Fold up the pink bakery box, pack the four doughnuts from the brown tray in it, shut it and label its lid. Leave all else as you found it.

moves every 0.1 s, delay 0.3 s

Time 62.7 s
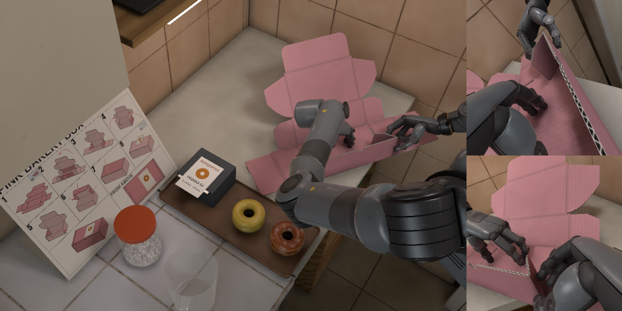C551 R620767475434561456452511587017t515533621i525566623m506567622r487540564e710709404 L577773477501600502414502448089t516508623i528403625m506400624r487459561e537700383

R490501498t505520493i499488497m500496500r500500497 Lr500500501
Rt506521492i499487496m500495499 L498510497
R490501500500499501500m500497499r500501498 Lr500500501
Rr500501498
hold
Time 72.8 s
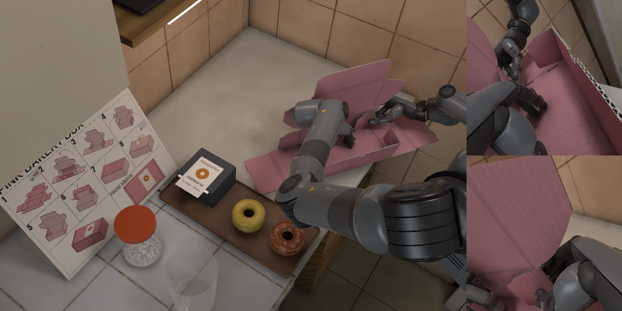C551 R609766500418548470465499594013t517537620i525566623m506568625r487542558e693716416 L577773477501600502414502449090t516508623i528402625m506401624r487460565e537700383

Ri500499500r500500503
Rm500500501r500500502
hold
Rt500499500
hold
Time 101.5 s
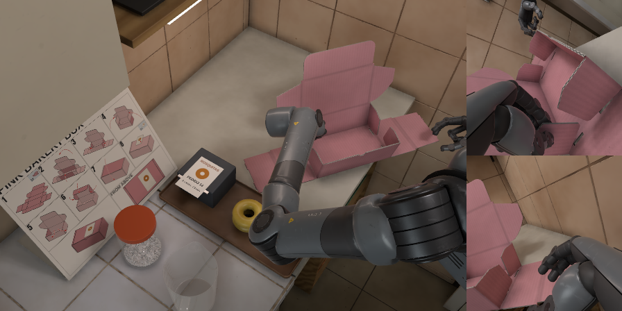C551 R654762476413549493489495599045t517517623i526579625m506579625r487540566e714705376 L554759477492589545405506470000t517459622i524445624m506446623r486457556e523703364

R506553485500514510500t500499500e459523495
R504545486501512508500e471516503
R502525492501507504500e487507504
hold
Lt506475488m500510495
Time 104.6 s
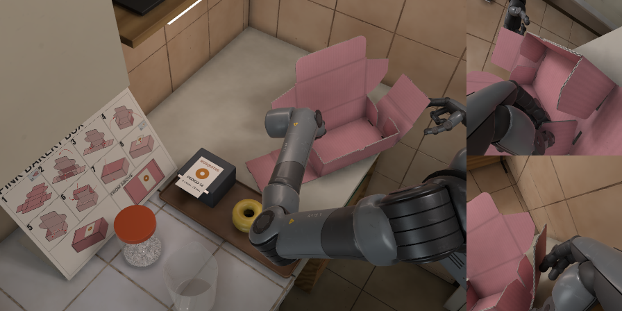C551 R637749482412547490481486597055t517512623i527584625m506582624r487540567e722699390 L554759477492589545405507470000t518459622i524444624m506448623r486457556e523703364

R492500498
Ri500500499
Ri500499500
Ri500498500
R499500500
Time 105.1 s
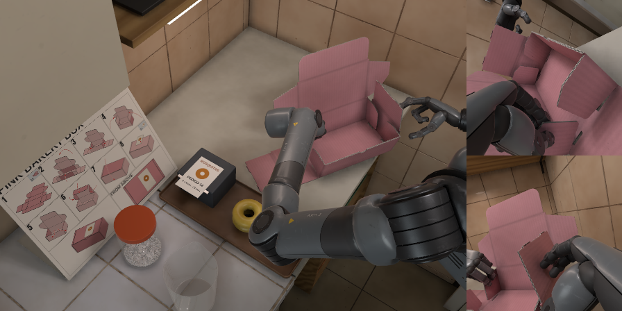C551 R624747477417553484466474590065t517507623i528590625m506587624r487540567e720701394 L554759477492589545405507470000t518459622i524444624m506447623r486457556e523703364

Ri500498500 L499504497500498501500
L501507492503496502500t503476488i499517492
Ri500498500 L502509490504495502500
L502509491503496501500
L501509494502498501500
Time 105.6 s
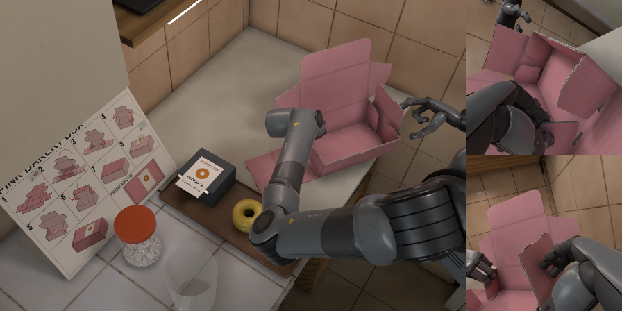C551 R624747477417553484466474590064t517507623i527588624m506587624r487540567e720701393 L554760477491588546405507469000t517459622i524444624m506447623r486457556e523703363

L501511497
L500511498499499500500
hold
Ri500500501
hold
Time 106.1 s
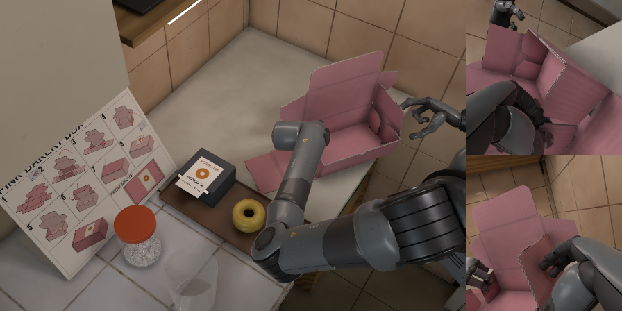C551 R624747477417553484466474590063t517507623i527587624m506587624r487540567e720701393 L555762473486585551407506464000t516459622i524445624m506446623r486457556e525706357

hold
hold
R496501503505495498500t500498500i500504500m500502500 L498511498
R493503505511491497500t500497500i500505499m500503500 L498512498t506476488m500510495
R492503506514490496500t500495500i501507499m500504500
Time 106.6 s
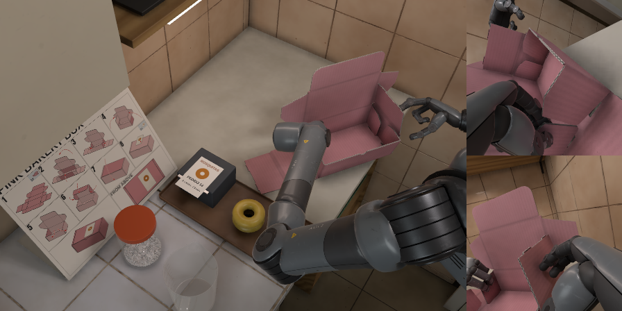C551 R624747477417553484466474590063t517507623i527586625m506587624r487540567e720701393 L555762473486585551407507464000t516458621i524445624m506446623r486457556e525707357

R492504506514490495500t500497500 Lt505475488i499513494m500512493
R492504505515490495500t500496500i501507499m500504500
R491505504515490496500t500498500m500502500
R491505504514491495500t500496500i501507500m500504500
R491506503515491495500t500498500m500502500
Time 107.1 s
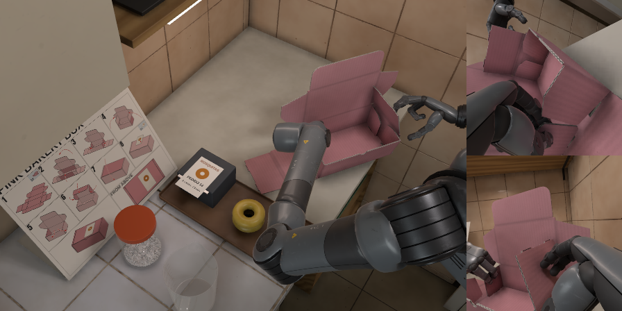C551 R622748479422561483452460579072t516503623i528591625m506591624r487540567e716705396 L555762473486584552407507464000t516458621i524445624m506446623r486457556e525707357

R492507503515491495500t500496500i501506500m500504500
R492506503514492496500i500503500
R494505502508495497500i500501500
Ri500499500
Ri500498500
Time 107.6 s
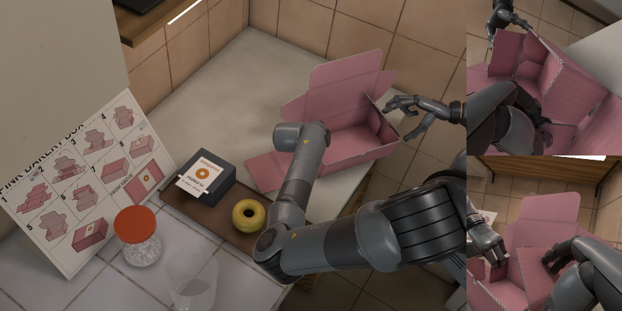C551 R619750481430570489437446556082t516498623i528600624m506595625r487540567e711709400 L555762473486585552407507464000t515458621i524444624m506445623r486457556e525707357

R498501500500500499500i500498500
Ri500497500
Ri500497500
R498502500500499499500t501502500i500495501m500499500
R496504502504495497500
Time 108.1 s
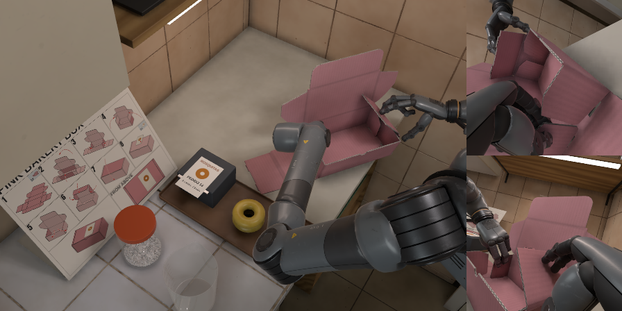C551 R618751481432573492434443548086t516496623i529600624m506597625r487540567e710709401 L555762473486585552407507464000t515458621i524444624m506445623r486457556e525707357

R494506505509491495500t500502500i499494501m500498500
R493506506511489494500t500504501m500497500r500500499e498498519
R492506506511489493500t500503500m500497500
R491506506511489493500t500504500
R491506506512489494500t500508501i500496501m500496501r500500499
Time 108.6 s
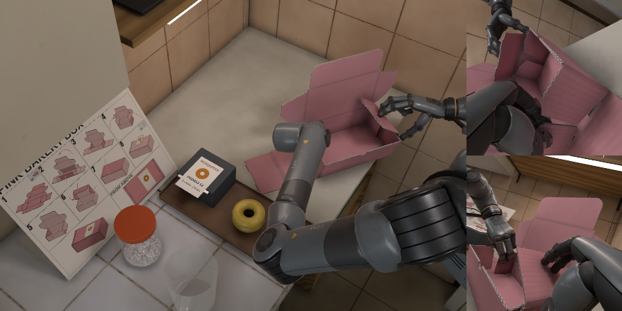C551 R617752482436576493428442537081t517498623i528596625m506595624r487540567e709710404 L555762473486585552407507464000t515458621i524445624m506445623r486457556e525707357

R491506505512489494500t501519500i499490501m500491500r500500497
R492505506511489494500t501520500i499489501m500490500
R492505506511489493500t501525497i499487500m500487499r500500497
R492506505510490494500t501517497i499490499m500490499r500500497
R492507504507492494500i499490499m500490499
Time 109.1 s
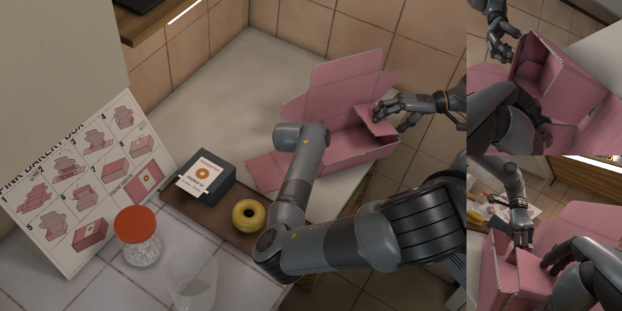C551 R614755484444583498417445512065t517508624i528590625m506589624r487540565e707709413 L555762473486585552407507464000t515458621i524444624m506445623r486457556e525707357

R492507503505493494500t500508498i500495499m500495499
R492507503503494494500t500501500i500501500m500500501r500500501
R492508503502494494500t499500501i500502501m500501501 L499512499
R493509503502494494500t499500501i500503501m500503501
R494509503503495494500t500501501r500500501
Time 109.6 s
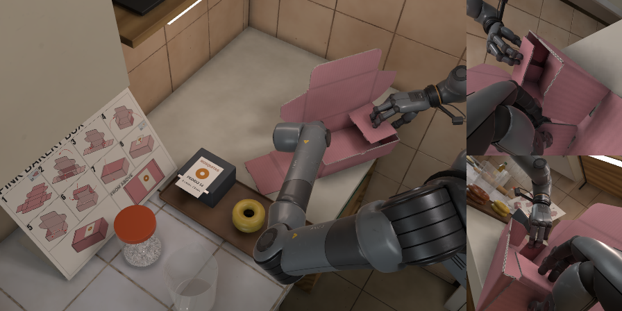C551 R613757487454589503412455489039t518522623i526578625m506578623r487540561e705707421 L555762473486584552407506464000t515458621i524444624m506445623r486457556e525707357

R496507502502497496500
R497504502500499499500
Rt501504500
Rt501504499
R497503501500500500500t500503499i500499499m500498500r500500504
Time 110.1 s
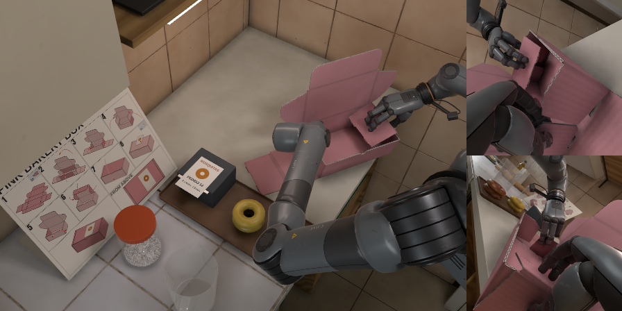C551 R611760488463593503409465478047t517517624i527581626m506580624r487540563e703706426 L555762473486585552407507464000t515458621i524444624m506445623r486457556e525707357

R497504502501498498500t500504499i500498499m500499500
R497506504502495495500t500509499i500496499m500497500r500500502
R497507505502494494500m500498500r500500499
R497506505502494494500t500507499r500500498
R497506505502494495500m500499500
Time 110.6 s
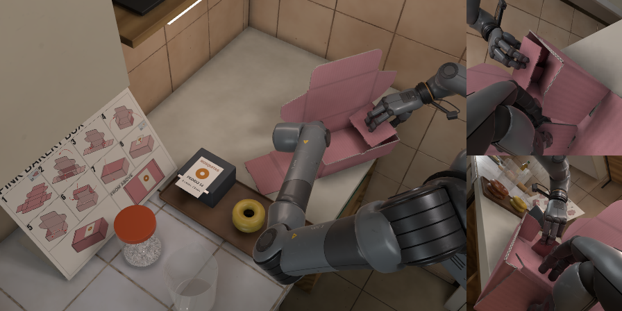C551 R611760488465594504409467475045t517518624i527580625m506580624r487540566e702706427 L555762473486585552407507464000t515458621i524444624m506445623r486457556e525707357

R498507506502494494500r500500499
R498505506502496494500i500497500m500498500
R499503505501498493500
R500503505500499493500t499503500i500496500m500498500
R500503506499500493500
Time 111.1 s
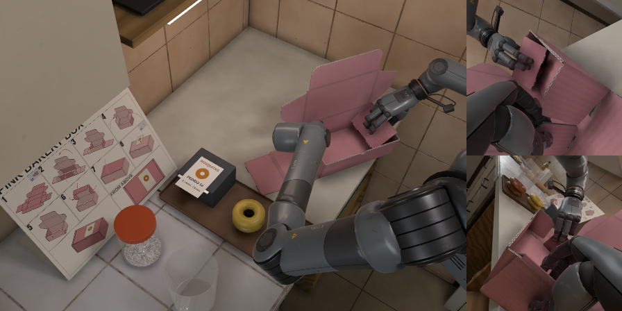C551 R612763490475597504410478463039t518523623i526578624m506578624r487540564e699704433 L555762473486585552407507464000t515458621i524444624m506445623r486457556e525707357

R500503505500500493500
R501503505501500493500
R501503505501501494500
R501504505501501494500
R500504505501501494500m500497499r500500499
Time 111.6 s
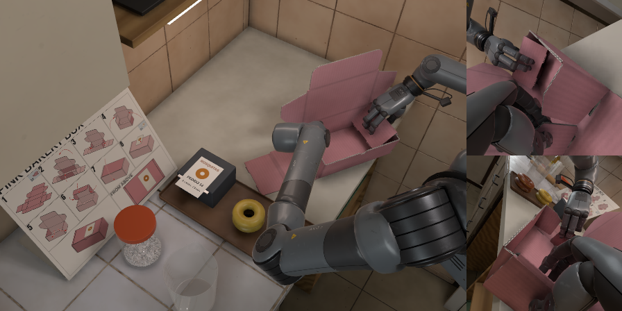C551 R612762490486599504409489461037t517524623i526579625m506578624r487540564e697702437 L554762473486585552407507464000t515458621i524444624m506445623r486457556e525707357

R501505505502501494500
R501505505502501494500
R501505505501501494500
R502505505500501497500
R503505505499501501500 L500512499
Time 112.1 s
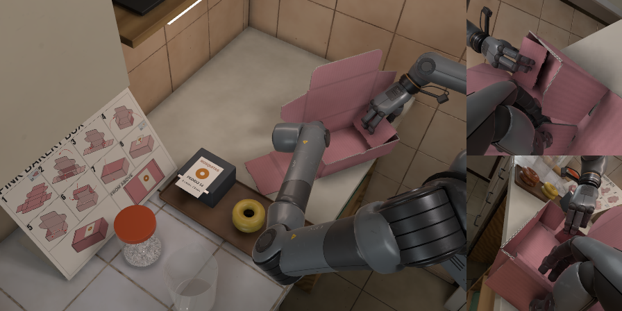C551 R612762491495600507408498460037t517525623i526579625m506579624r487540563e696700439 L554762473486584552407507464000t515458621i524444624m506445623r486457556e525707357

R504505506497501506500m500496500
R504505506495501510500
R504504506495501512500
R504503505495501512500
R503502504494501512500t500502500i500496500m500498500
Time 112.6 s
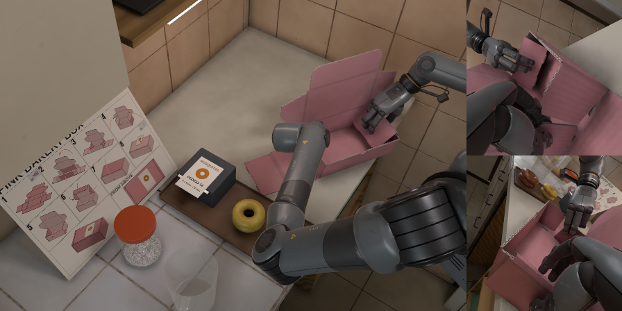C551 R612762491491600504408493460037t517525623i526579625m506579624r487540563e696700439 L554762473486585552407507464000t515458621i524444624m506445623r486457556e525707357

R503502504494501513500t500503499i500495499m500497500
R503502504494501512500t500504499
R502503503494501511500m500497500
R502503503495501511500
R502503503495501511500i500497500
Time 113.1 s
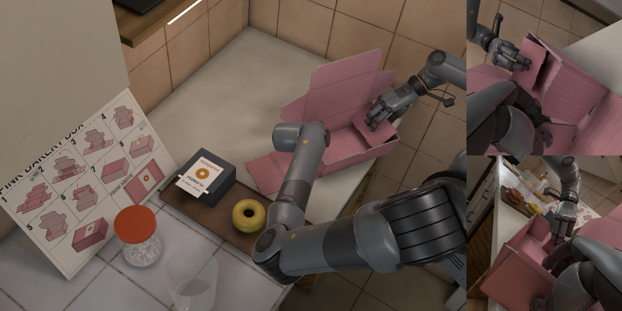C551 R612762492468595495413469463034t517527623i526577625m506577624r487540563e695703436 L555762473486585552407507464000t515458621i524444624m506445623r486457556e525707357

R501503502495500509500
R500502502496500507500i500497500m500497499
R499502502499500501500
R498503501501501496500
R497504501504501489500
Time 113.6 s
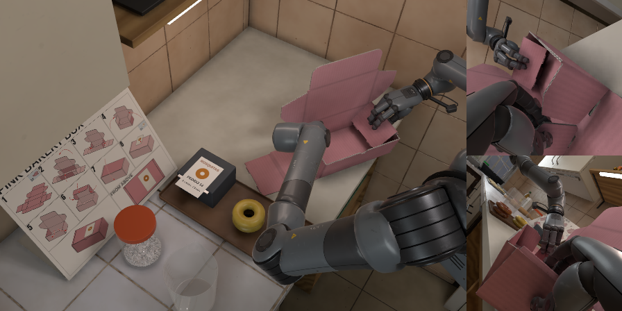C551 R613762492453587488419452465032t517528623i526576624m506576625r487540563e692706435 L555762473486585552407507464000t515458621i524444624m506445623r486457556e525707357

R497506500506500485500
R496508500506500483500e509491506
R496509500506500482500i500497500e507490507 Le499498502
R497511500507500481500
R497512500506500482500
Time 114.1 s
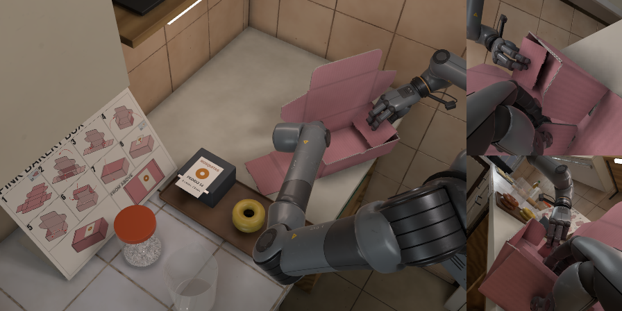C551 R613762492465594494414465463031t517528622i526576624m506575624r487540562e694705435 L555762473486584552407507464000t515458621i524444624m506445623r486457556e525707357

R499512500504501488500t500503500
Rm500497500
hold
hold
hold
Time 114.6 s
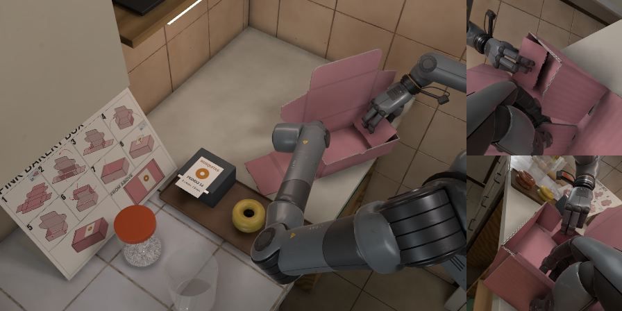C551 R612763492489599504408491461034t517525623i526576624m506576624r487540562e696700439 L554762473486584552407507464000t515458621i524444624m506445623r486457556e524706357

L499511499t504483492i499510496m500509496
L499509500t501495498i500503499m500503499
L499508500498500500500t500501500i500499500m500499500
L499507501499500500500
L499504502t501500500i500499500
L500500503500500500500
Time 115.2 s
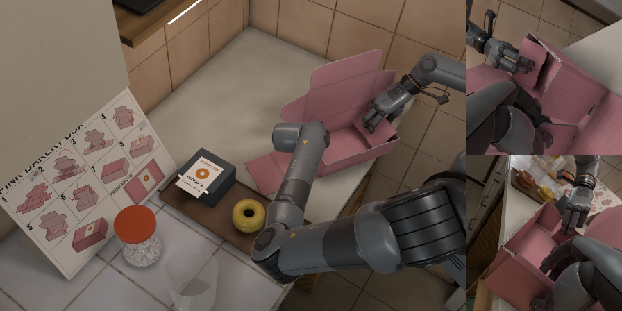C551 R612763492489599504408491461034t517525623i526576624m506577624r487540562e696700439 L554762473486585551407507464000t515459621i524444624m506445623r486457556e524706357

L499499503t500503500i500496500m500496500
L500496502t501505500r500501502
L502485494t501512501i501491500m500489500r500501505
L504475487500499499500t501507502i500497501m500496501r500501505
L504475486500498496500t501510501i501493500m500492501r500501505
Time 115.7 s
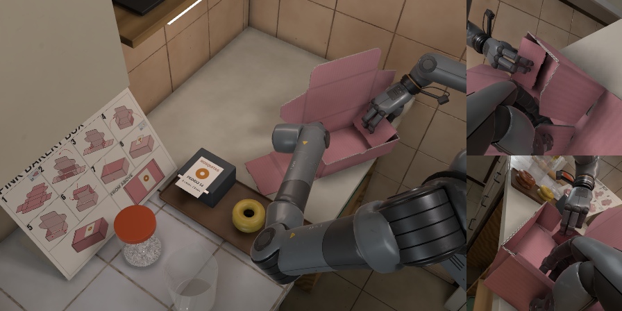C551 R612763492489599504408491461034t517525623i526576624m506577624r487540562e696700439 L554763473486585551407507464001t515461622i524442624m506443623r486457556e524706357

L503480489498496492500t501505501i500497500m500497501r500501505
L501488494496493488500t501508500i501493500m500493500r500501504
L501494498495492485500t500503500i500498500m500498500r500501503
L500497500495491484500t500506500i501495500m500495500r500501502
L499497500495491484500t500502500i500498500m500498500
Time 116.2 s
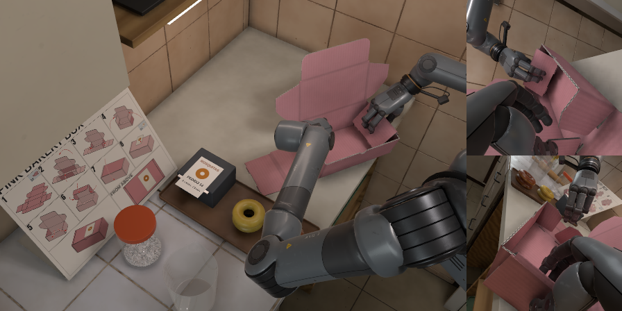C551 R612763492489599504408491461034t517525623i526576624m506577624r487540562e696700439 L556752466489586550409512461024t517473623i525433624m506432624r487459563e521705349

L499497500495491484500t500505500i500495500m500495500
L499497500495491484500t500502500i500497500m500498500
L499498500495491484500t500504500i500496500m500496500
L499498501496492484500
L499498501495492484500t500504500i500497500m500496500
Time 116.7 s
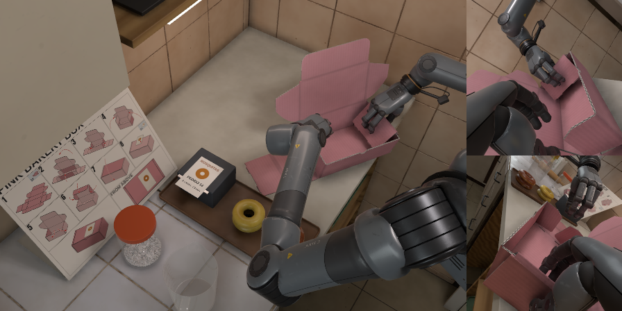C551 R612763492489599504408491461034t517525623i526576624m506577624r487540562e696700439 L557749464505590543421530447035t517479623i526428624m506427624r487460566e522707346

L499498501495491484500
L498499501495491484500t500504500i500497500m500497500
L499500500495492484500
L499499501495492484500t500503500i500496500m500497500
L499500501495492484500
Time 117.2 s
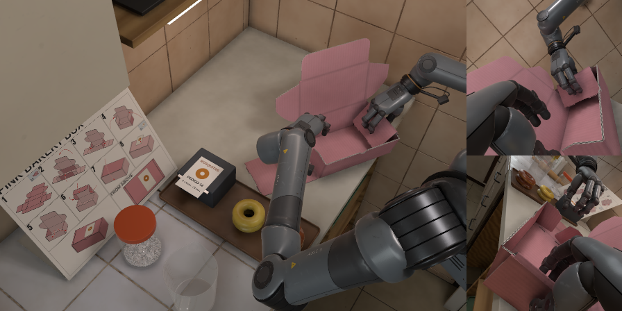C551 R612763492489599504408491461034t517525623i526576624m506577624r487540562e696700439 L557747463528588537445547431045t517484623i526423624m506422624r487460567e525709342

L499500502495492484500t500503500i500497500m500497500
L499501501494492484500
L500501501494492484500t500504500i500497500m500497500
L500501501495492484500t500502500
L500501501495492484500t500503500i500496500m500497500
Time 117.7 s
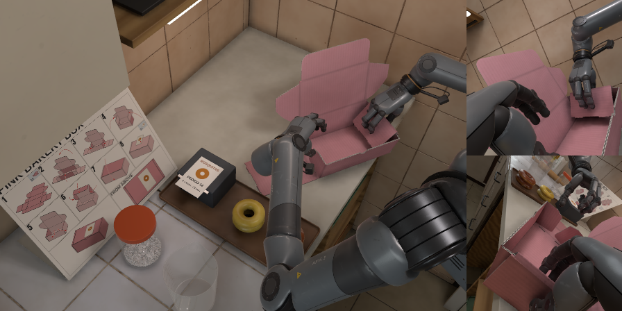C551 R612763492489599504408491461034t517525623i526576624m506577624r487540562e696700439 L557746462548580536472553420053t517488623i527418624m506418624r487460567e528712339

L501501501494492484500i500498500
L502501501494492484500t500504500i500497500m500496500
L503502501494492484500t500502500i500499500m500498500
L503503501494492484500t500504500i500496500m500496500
L503502501495493485500
